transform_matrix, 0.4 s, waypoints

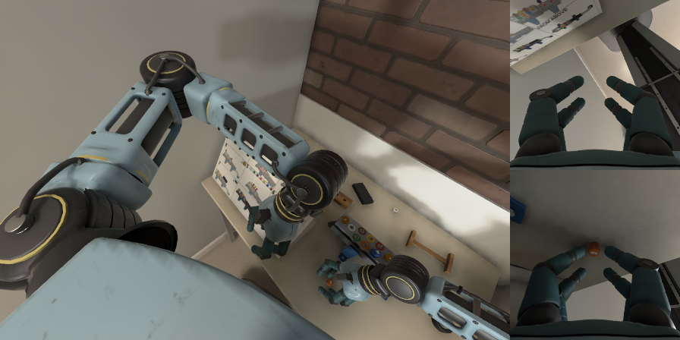R 273 -116 873, -17 39 -91, -91 -41 0, 25, tips 18 -21 131, 19 21 131, -19 20 131, -19 -21 131. L 232 90 1082, -23 25 -94, -72 -69 -1, 30, tips 18 23 131, 19 -23 131, -19 -23 131, -19 23 131. Base. Camera 117 37 1497, 52 31 -80, 50 -86 0
right matrix: 0.370 -0.913 -0.170 0.273 -0.827 -0.407 0.388 -0.116 -0.423 -0.003 -0.906 0.873; gripper: 0.025; thumb: 0.018 -0.021 0.131; index: 0.019 0.021 0.131; middle: -0.019 0.020 0.131; ring: -0.019 -0.021 0.131
left matrix: 0.653 -0.721 -0.233 0.232 -0.676 -0.693 0.250 0.090 -0.342 -0.006 -0.940 1.082; gripper: 0.030; thumb: 0.018 0.023 0.131; index: 0.019 -0.023 0.131; middle: -0.019 -0.023 0.131; ring: -0.019 0.023 0.131
base: 0.000 0.000 0.000

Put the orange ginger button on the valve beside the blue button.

right matrix: 0.370 -0.913 -0.170 0.274 -0.827 -0.407 0.388 -0.116 -0.424 -0.003 -0.906 0.872; gripper: 0.004; thumb: 0.018 -0.013 0.131; index: 0.019 0.014 0.131; middle: -0.019 0.013 0.131; ring: -0.019 -0.011 0.131
left matrix: 0.653 -0.721 -0.233 0.233 -0.676 -0.693 0.251 0.090 -0.342 -0.006 -0.940 1.082; thumb: 0.018 0.023 0.132; middle: -0.019 -0.022 0.130
